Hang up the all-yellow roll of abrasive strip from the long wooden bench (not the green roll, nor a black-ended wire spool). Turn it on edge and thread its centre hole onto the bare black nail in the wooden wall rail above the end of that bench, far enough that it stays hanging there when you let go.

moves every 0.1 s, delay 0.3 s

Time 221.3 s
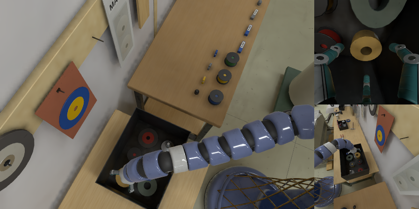C569 R460797273474596498438482424118t500433647i558533646m442533646e542712288

R499527500
R500524500
R500520499
R501514500
hold
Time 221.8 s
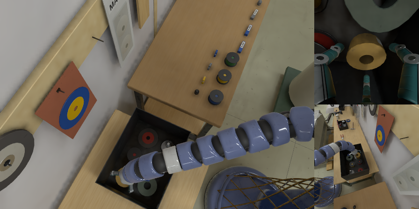C569 R459807273475597498438482424118t500433647i558533646m442533646e537713288

hold
Rt500509500i494497500m506497500
Rt500515500i489494500m511494500
Rt500513500i489494500m511494500
Ri489494500m511494500
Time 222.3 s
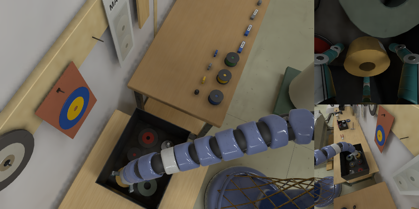C569 R458812273475597498437482424118t500433647i558533646m442533646e535715288

Rt500498500
R501499499t500513500i475485497m525485497
Rt500528496i460476489m541476489
Rt500535494i455475485m546474485
hold
hold
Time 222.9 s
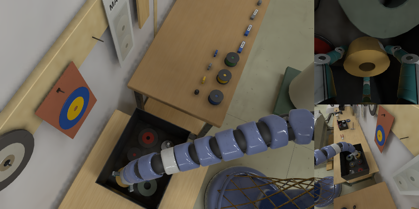C569 R458812273475597498438482424096t500443647i548527646m451528646e535715287

R501492499500500500500i456475485
R502482500500500499500
R502466500500500497500
R502453502500500496500
R503443500500500495500
R504436502500500496500e501468507
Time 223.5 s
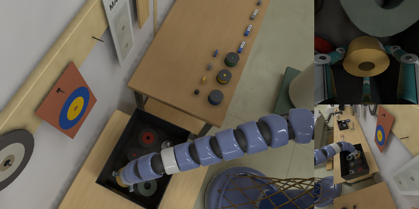C569 R459811273476597498437483424093t500444647i548526647m453526647e535714287

R505430502500500497500e505467506
R505426502m543474485e508467505
R507426503
R506427505501500501500
R505437509502500503500
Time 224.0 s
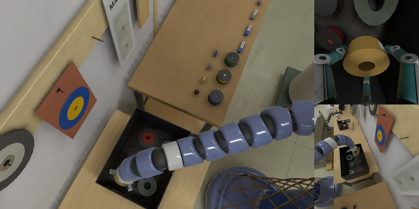C569 R460790274480598498437486424093t500444647i548526647m453526647e537703290

R505448511502500504500
R503456512502500505500e513483505
R502461512503499506500e516493495
R500468511503499506500e515506482
R502476511503500505500e514514473
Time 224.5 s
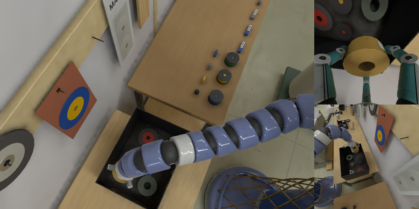C569 R462763277477597500437485424093t500444647i548526647m453526647e542691292

R502482512503501505500e511515473
R503486512503501504500e510513475
R503486512503501505500i456474485m543474485e510509479
R503487511503500505500e509508480
R502485511503500505500e507506482
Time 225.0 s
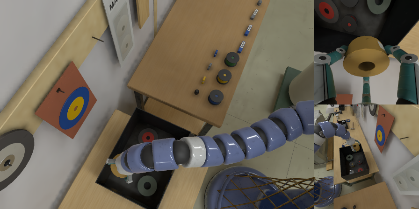C569 R462752282470595503439483423093t500444647i548526647m453526647e548692286

R503485511503500505500e509506481
R502478519505500509500e513506477
R502472527507500513500e516506474
R503466535508501516500e519506473
R505465539509501517500e519508474
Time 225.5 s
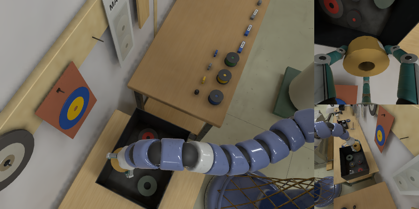C569 R462747286465593505440481422093t500444647i548526647m453526647e552695279

R505463543510501518500e516510478
R504461545510501519500m542473485e512516483
R504461545511501520500
R504459546511501521500
R504455548512501522500
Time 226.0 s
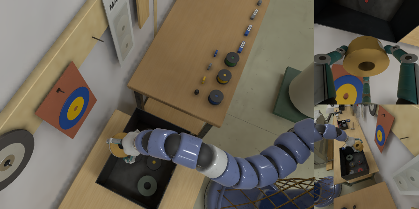C569 R462733301445582513445476420093t500444647i548526647m453526647e559697269

R504452551512502523500
R503452551512501523500i457473485
R503452553512501524500
R503453553512501524500
R504453552512501524500e501539537
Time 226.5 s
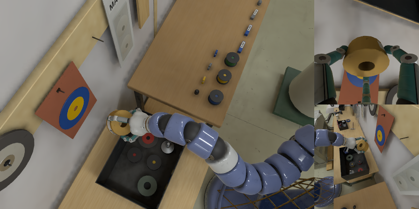C569 R463717320424561523452472417093t500444647i547526647m453525647e564701268

R504452553511501524500e500538543
R503450553512501525500e500537547
R503448554512500526500
R504451552511500525500
R504453551511500524500
